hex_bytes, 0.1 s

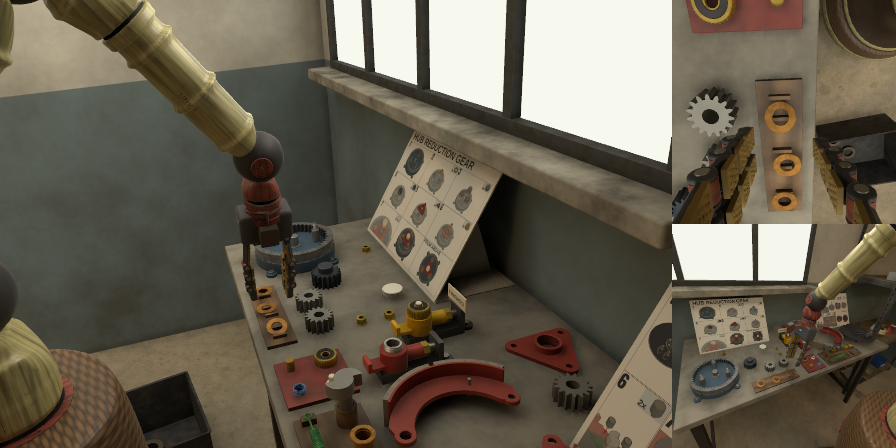R -166 516 936, -7 98 21, -95 -1 -30, 53. Camera 1432, -3 39 92, 100 8 0

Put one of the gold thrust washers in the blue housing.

81680486480080080099C
